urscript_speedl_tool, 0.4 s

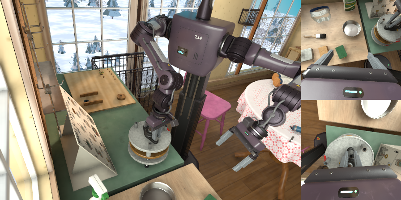R 100 665 676, 0 100 0, -76 0 -65, 16. L 350 577 517, -55 83 -14, -25 0 97, 110. Base. Camera 836, 6 57 82, 99 -11 0

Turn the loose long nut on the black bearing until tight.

speedl(in_tool([-0.002, 0.002, 0.001, -0.01, 0.00, 2.18]), a=5) # right
rq_move(255) # right
speedl(in_tool([0.000, 0.000, 0.000, 0.00, 0.00, 0.00]), a=5) # left
rq_move(0) # left
set_base([0.000, 0.000, 0.000])
